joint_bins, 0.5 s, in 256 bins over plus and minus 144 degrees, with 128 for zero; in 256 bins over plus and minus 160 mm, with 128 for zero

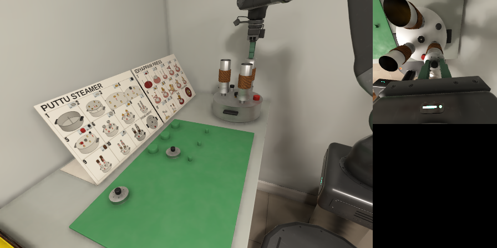R joints 28 43 52 0 85 -41, 568 -349 292, 0 0 -100, 23 -97 0, 25. Torso joints 456. Base. Camera 254 604 468, 53 -68 -50, -80 -59 -4

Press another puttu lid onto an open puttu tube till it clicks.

128 127 126 128 130 128 75 128 128 128 128
